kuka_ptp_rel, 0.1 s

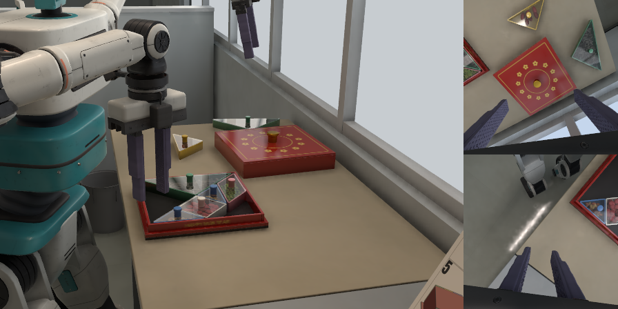R joints 110 62 -94 128 -74 95 -78, 340 -240 183, 0 0 -100, 59 81 0, 40. L joints -3 124 13 96 120 -84 13, 424 461 312, 19 4 -98, -2 100 4, 128. Torso joints 380. Base. Camera 619 -1141 593, -14 93 -35, 99 16 2

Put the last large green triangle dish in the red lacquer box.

R: PTP_REL {A1 -0.09, A2 0.01, A3 -0.06, A4 0.05, A5 -0.12, A6 -0.09, A7 0.02}
L: PTP_REL {A1 4.15, A2 -2.08, A3 -4.04, A4 -1.71, A5 -1.72, A6 -0.45, A7 -4.19}
SET_torso({t1 0.8})
